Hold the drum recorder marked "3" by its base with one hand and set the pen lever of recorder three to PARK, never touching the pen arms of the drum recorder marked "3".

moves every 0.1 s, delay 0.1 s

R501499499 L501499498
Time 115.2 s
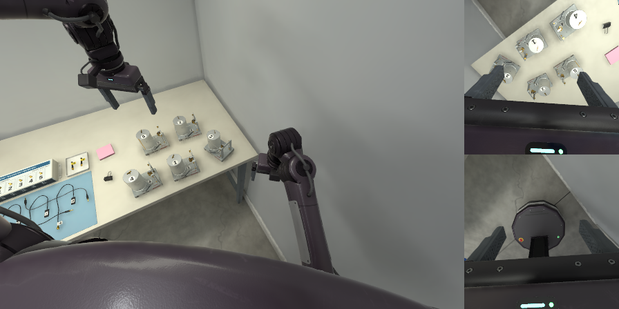C555 R531651324500600500598500482110e546624240 L426598357500600500402500518110e398509289

R501499501
R501500508502499500500
R501500519504498499500
R501499532506497499500
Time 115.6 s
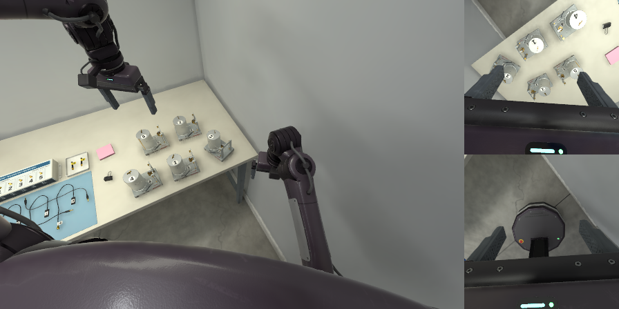C555 R531651329501600502599500484110e547623243 L426598357500600500402500518110e398509290

R501497545509495499500e501491532
R500494554510494499500e501487538
R495491559512490501500e502484541
R485492563515477503500
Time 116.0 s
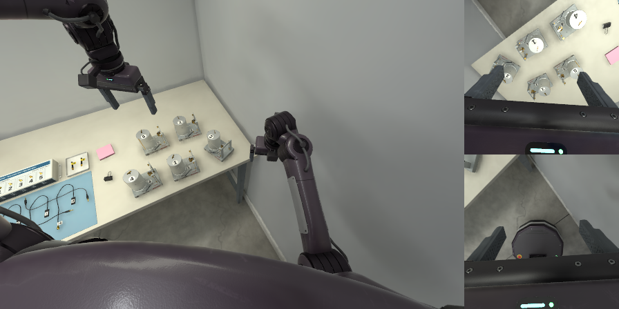C555 R531649348501599514600500492110e548620253 L426599357500600500402500518110e398509289

R472492560518464504500
R462490552519459506500e499479534
R458486540518460508500e499478532
R458483528516464509500e499480527
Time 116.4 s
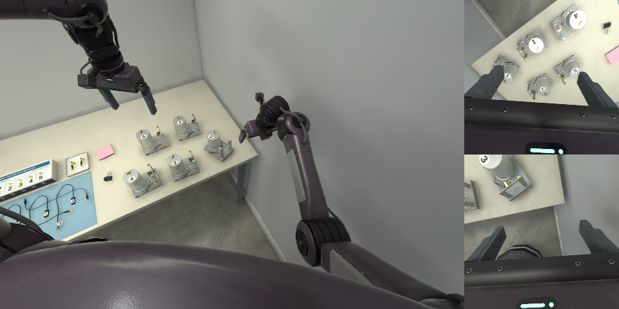C555 R518646373481592534590502543110e547612268 L426598357500600500402500518110e398509289

R462483517514470508500e499482522
R470485509511478507500e499485516
R480489503507486506500e499489511
R491494499503493503500
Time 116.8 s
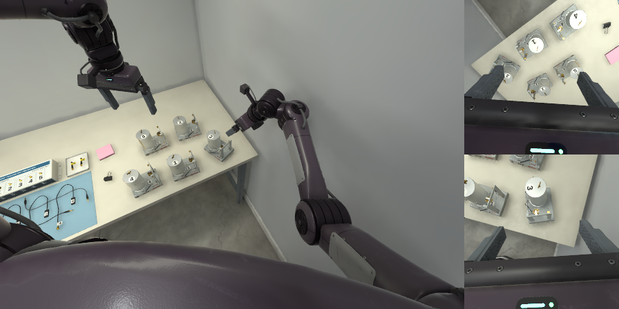C555 R503640381457582538566500575110e547605277 L426598357500600500402500518110e398509288

R498497498501498501500
hold
hold
hold
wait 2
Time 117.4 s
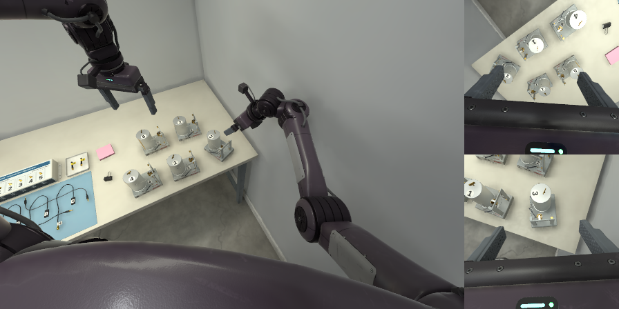C555 R501639381455581537564500577110e546604278 L426598357500600500402500518110e398509289

R502499496
R502498496
hold
hold
hold
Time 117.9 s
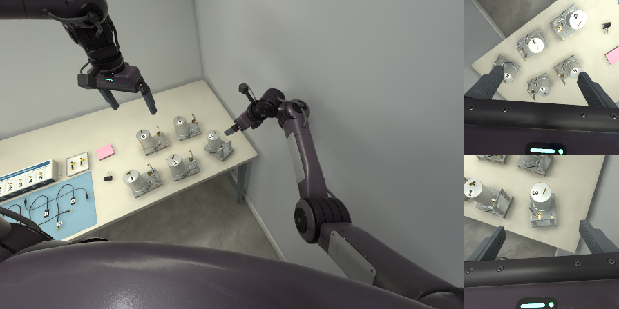C555 R502639380455581537564500577110e546605278 L426598357500600500402500518110e398509289

hold
L500500499501500500500
L498503501502499500500
L497506502504498500500
L496508503506498500500
L495509505507498500500
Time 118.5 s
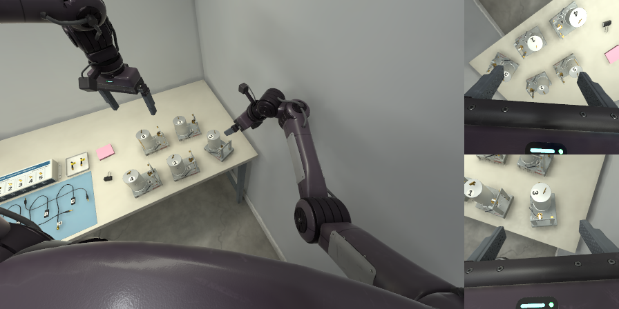C555 R502639380455581537564500577110e546604278 L425600358500600503401500516110e396510288

L494512507509496499500
L495513508511495498500
L495514509512494498500
L496514510514493497500
